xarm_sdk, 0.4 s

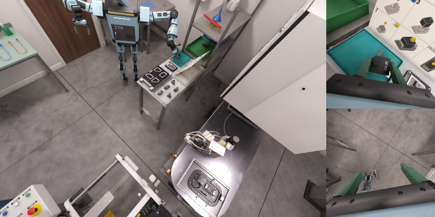R 279 -394 314, 28 0 -96, -1 -100 0, 110. L 253 708 91, 16 68 -72, 97 -23 0, 51. Base. Camera 1675 254 1337, -45 14 -88, 5 99 14
right.set_servo_cartesian([278.7, -394.5, 314.4, 180.0, -16.5, -0.4])
right.set_gripper_position(850)
left.set_servo_cartesian([252.9, 707.9, 91.5, 179.9, -44.3, 76.6])
left.set_gripper_position(394)
base.move(0.0, 0.0, 0.0)

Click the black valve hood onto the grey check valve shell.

right.set_servo_cartesian([278.8, -394.4, 314.4, 180.0, -16.5, -0.4])
left.set_servo_cartesian([287.4, 686.2, 92.2, 179.7, -44.6, 46.5])
left.set_gripper_position(317)
base.move(-0.1, 0.1, 0.0)
